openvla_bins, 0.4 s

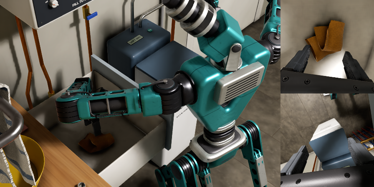R 258 -277 1723, 0 71 71, -84 38 -38, 94. L -196 139 1714, 11 82 57, 54 43 -72, 77. Camera 2041, 0 -71 -71

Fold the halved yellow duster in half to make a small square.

128 128 128 128 128 128 255 129 124 124 133 126 130 218
